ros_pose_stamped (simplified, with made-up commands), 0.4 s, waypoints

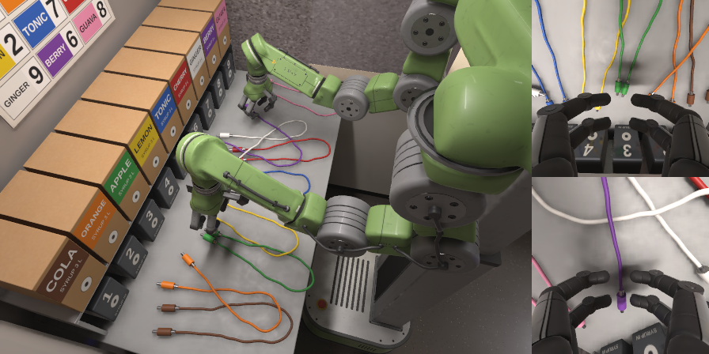R 509 -294 893, 6 -4 -100, 58 81 0, 24, tips 19 -20 130, 18 20 131, -18 20 131, -18 -20 131. L 479 180 998, 10 -1 -99, 0 100 0, 24, tips 18 20 131, 18 -20 131, -18 -20 131, -18 20 131. Base. Camera 221 503 1721, 19 -53 -83, -96 -27 -4
right_pose: {position: {x: 0.5093, y: -0.2942, z: 0.8928}, orientation: {x: 0.306, y: 0.951, z: -0.011, w: 0.035}}
right_gripper: {position: 0.0243}
right_thumb: {thumb_x: 0.0188, thumb_y: -0.0203, thumb_z: 0.1305}
right_index: {index_x: 0.0184, index_y: 0.0200, index_z: 0.1305}
right_middle: {middle_x: -0.0184, middle_y: 0.0203, middle_z: 0.1306}
right_ring: {ring_x: -0.0184, ring_y: -0.0201, ring_z: 0.1306}
left_pose: {position: {x: 0.4791, y: 0.1799, z: 0.9980}, orientation: {x: 0.002, y: 0.999, z: -0.002, w: 0.052}}
left_gripper: {position: 0.0242}
left_thumb: {thumb_x: 0.0184, thumb_y: 0.0203, thumb_z: 0.1308}
left_index: {index_x: 0.0184, index_y: -0.0199, index_z: 0.1308}
left_middle: {middle_x: -0.0184, middle_y: -0.0199, middle_z: 0.1308}
left_ring: {ring_x: -0.0184, ring_y: 0.0200, ring_z: 0.1308}
base: {forward: 0.0000, left: 0.0000, turn_left: 0.000}

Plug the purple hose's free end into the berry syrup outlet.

right_pose: {position: {x: 0.5316, y: -0.3113, z: 0.8618}, orientation: {x: 0.306, y: 0.951, z: -0.013, w: 0.041}}
right_gripper: {position: 0.0215}
right_thumb: {thumb_x: 0.0188, thumb_y: -0.0183, thumb_z: 0.1305}
right_index: {index_x: 0.0184, index_y: 0.0170, index_z: 0.1305}
right_middle: {middle_x: -0.0184, middle_y: 0.0172, middle_z: 0.1306}
right_ring: {ring_x: -0.0184, ring_y: -0.0170, ring_z: 0.1306}
left_pose: {position: {x: 0.4803, y: 0.1795, z: 0.9975}, orientation: {x: 0.002, y: 0.999, z: -0.002, w: 0.052}}
left_gripper: {position: 0.0240}
left_thumb: {thumb_x: 0.0184, thumb_y: 0.0206, thumb_z: 0.1307}
left_index: {index_x: 0.0184, index_y: -0.0194, index_z: 0.1303}
left_middle: {middle_x: -0.0184, middle_y: -0.0194, middle_z: 0.1303}
left_ring: {ring_x: -0.0184, ring_y: 0.0196, ring_z: 0.1303}
base: {forward: 0.0000, left: -0.0001, turn_left: 0.000}
